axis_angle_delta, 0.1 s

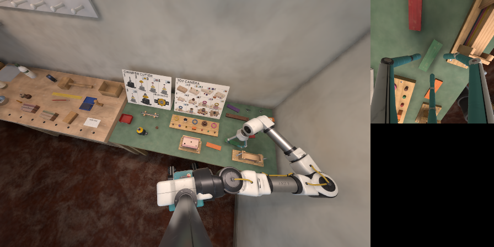R 277 -430 922, -1 0 -100, -86 50 1, 70, tips 0 -42 200, 36 21 199, -36 21 199. Base. Head -8 66. Camera 62 -19 1862, 41 -5 -91, -13 -99 -1

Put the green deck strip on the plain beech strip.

position: 0.1 0.0 -3.3; rotation: 0.10 -0.99 0.11 0.5; gripper: 7.0; thumb: 0.0 0.0 0.0; index: 0.0 0.0 0.0; middle: -0.1 0.0 0.0
base: 0.0 0.0 0.0
